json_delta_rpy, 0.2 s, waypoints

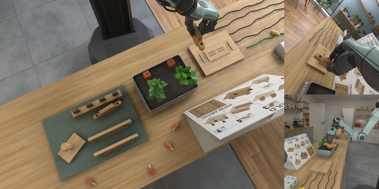R 529 280 225, 17 0 -99, -10 100 -2, 12, tips 19 41 149, 28 72 147, 5 72 146, -13 48 80. Camera 916 -11 904, -28 4 -96, 26 96 -4

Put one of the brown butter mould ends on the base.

{"arm": {"position": {"x": 13.5, "y": 42.3, "z": -19.9}, "rotation": {"roll": 1.0, "pitch": -0.5, "yaw": 4.6}, "grip": 0.00, "thumb": {"thumb_x": -0.1, "thumb_y": 9.0, "thumb_z": -2.7}, "index": {"index_x": -0.2, "index_y": -3.2, "index_z": -1.1}, "middle": {"middle_x": 0.3, "middle_y": -4.7, "middle_z": -2.0}, "ring": {"ring_x": -0.3, "ring_y": 0.0, "ring_z": -0.7}}}
